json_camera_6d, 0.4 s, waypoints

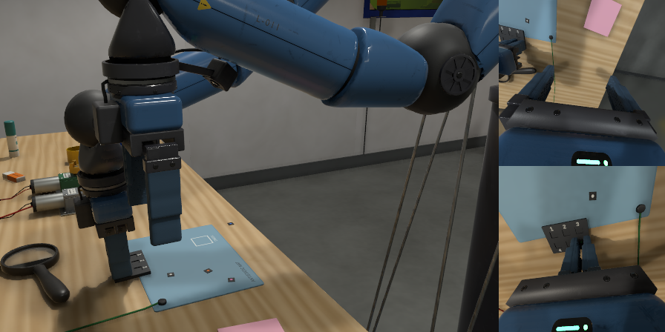R -190 147 712, 6 94 33, 39 28 -88, 9. L -100 45 496, 1 95 31, 41 28 -86, 94. Camera 380, -1 -95 -31
{"right": {"position": [-0.190, 0.147, 0.712], "rotation": [0.919, -0.184, 0.349, 0.389, 0.283, -0.877], "gripper": 0.009}, "left": {"position": [-0.100, 0.045, 0.496], "rotation": [0.910, -0.134, 0.392, 0.414, 0.283, -0.865], "gripper": 0.094}}

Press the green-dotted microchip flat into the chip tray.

{"right": {"position": [-0.190, 0.149, 0.712], "rotation": [0.919, -0.183, 0.349, 0.389, 0.281, -0.877], "gripper": 0.024}, "left": {"position": [-0.100, 0.046, 0.496], "rotation": [0.910, -0.135, 0.392, 0.414, 0.283, -0.865], "gripper": 0.094}}
